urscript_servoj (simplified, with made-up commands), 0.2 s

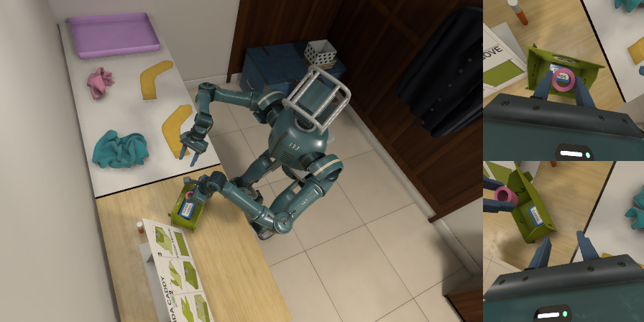R joints 82 44 -64 107 -106 86 32, 528 -146 189, 45 23 -86, 45 -89 0, 50. L joints 83 17 -64 77 -107 85 9, 585 10 172, 31 -33 -89, -73 -69 0, 41. Torso joints 285. Base. Camera 866 494 1300, -42 -39 -82, -84 52 18
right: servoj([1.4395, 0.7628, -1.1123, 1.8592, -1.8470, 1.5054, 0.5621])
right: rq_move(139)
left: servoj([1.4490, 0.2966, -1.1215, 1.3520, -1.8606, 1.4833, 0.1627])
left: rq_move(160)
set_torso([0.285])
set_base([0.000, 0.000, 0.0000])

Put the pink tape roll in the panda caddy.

left: servoj([1.3789, 0.3008, -1.1576, 1.3570, -1.9051, 1.4122, 0.1582])
left: rq_move(171)
set_base([0.000, 0.000, 0.0002])
